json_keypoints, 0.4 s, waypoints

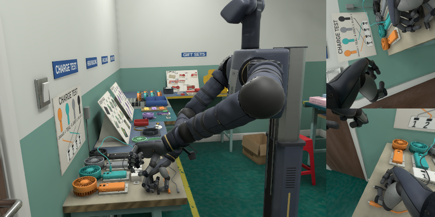R 443 207 0, -8 53 -84, 100 6 -6, 7, tips 18 31 106, 18 63 108, 6 43 74, -10 40 66, -22 39 59. L 507 338 143, 56 60 -57, -73 69 0, 11, tips 17 -28 106, 18 -66 108, 6 -43 74, -10 -40 66, -21 -39 60. Base. Camera 397 1113 521, 1 -98 -21, -100 -1 -3
{"right": {"points": [453.5, 143.3, 101.1, 430.1, 206.1, 0.7, 456.8, 207.8, -0.9], "thumb": [17.6, 31.3, 106.0], "index": [17.7, 62.8, 108.3], "middle": [6.3, 43.3, 74.2], "ring": [-9.9, 40.0, 66.0], "little": [-21.5, 39.3, 59.4]}, "left": {"points": [440.1, 266.4, 211.4, 495.9, 348.9, 142.6, 518.8, 327.3, 142.5], "thumb": [17.4, -28.0, 106.3], "index": [17.5, -65.7, 107.6], "middle": [6.4, -43.2, 74.0], "ring": [-9.9, -40.2, 65.8], "little": [-21.4, -38.8, 59.6]}, "base": [0.0, 0.0, 0.000]}

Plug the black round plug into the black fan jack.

{"right": {"points": [451.7, 143.8, 97.8, 434.3, 206.6, -3.8, 460.8, 208.3, -3.9], "thumb": [17.6, 31.2, 106.0], "index": [17.3, 62.5, 108.1], "middle": [6.2, 43.7, 74.2], "ring": [-10.0, 40.8, 66.3], "little": [-20.8, 39.4, 59.0]}, "left": {"points": [440.1, 266.2, 211.6, 496.1, 348.6, 142.8, 518.6, 327.2, 142.7], "index": [17.0, -65.5, 107.5], "middle": [6.4, -43.3, 74.2], "ring": [-9.9, -40.3, 65.6], "little": [-21.4, -39.3, 59.3]}}
